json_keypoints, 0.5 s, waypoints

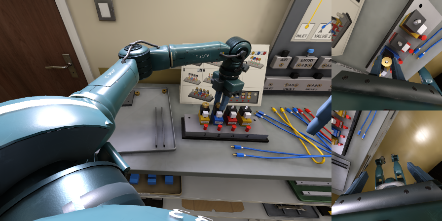R 349 -51 1206, 0 0 -100, 0 -100 0, 110. L 548 227 1018, 0 0 -100, -43 -90 0, 26. Base. Head 46 40. Camera 89 61 1355, 54 55 -64, 72 -70 0
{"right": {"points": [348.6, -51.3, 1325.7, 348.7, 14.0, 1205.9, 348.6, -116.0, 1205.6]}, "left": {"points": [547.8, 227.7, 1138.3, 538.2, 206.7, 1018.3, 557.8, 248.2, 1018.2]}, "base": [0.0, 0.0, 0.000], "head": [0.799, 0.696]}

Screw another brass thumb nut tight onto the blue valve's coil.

{"right": {"points": [348.6, -51.3, 1325.8, 348.7, 14.0, 1205.9, 348.6, -116.0, 1205.6]}, "left": {"points": [547.9, 227.6, 1138.3, 535.4, 199.7, 1018.3, 560.6, 255.1, 1018.3]}, "head": [0.797, 0.696]}
